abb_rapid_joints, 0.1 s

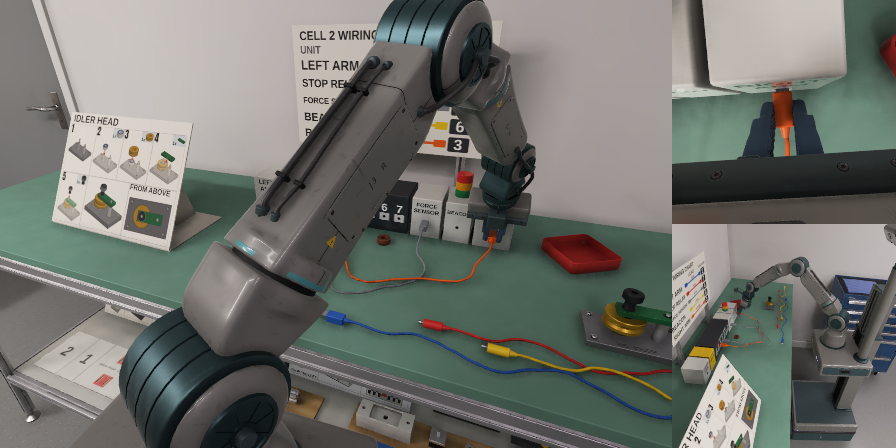R joints 29 44 6 85 11 28 -31, 683 -258 48, 42 -3 -90, -6 -100 0, 16. Torso joints 481. Base. Camera -126 -187 468, 84 30 -46, 32 -95 -2
MoveAbsJ [29.2,44.0,5.8,85.0,11.0,28.2,-31.2], vmax, fine, tool0;
g_MoveTo 15.9;
Set_torso [481.1];
Set_base [0.0,0.0,0.0];

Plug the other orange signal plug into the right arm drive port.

MoveAbsJ [29.3,45.1,6.4,83.3,11.3,27.4,-31.5], vmax, fine, tool0;
g_MoveTo 0.0;
Set_base [0.1,0.0,0.0];
